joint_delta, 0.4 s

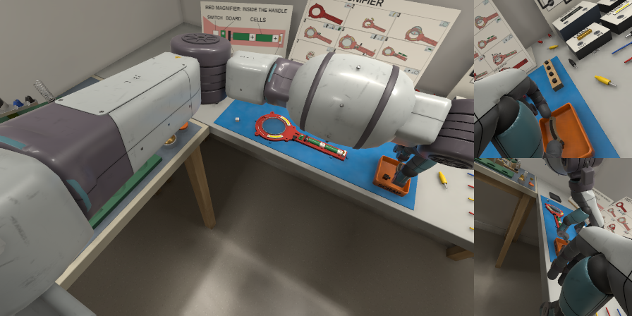R joints 60 91 -43 116 128 -50 -60, 540 -378 68, 1 19 -98, 39 90 18, 38, tips 21 29 153, 30 87 155, 6 87 154. L joints 106 13 -88 107 40 -93 89, 665 -183 45, 1 0 -100, -100 4 -1, 25, tips 24 -27 134, 25 -88 136, 9 -56 78. Torso joints 420. Base. Camera 208 34 500, 53 27 -80, 46 -89 0

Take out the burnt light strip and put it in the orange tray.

Rt500501500i500500500m500500500 L493487497487492502502485t501492498i501508498m500500501 B500500500
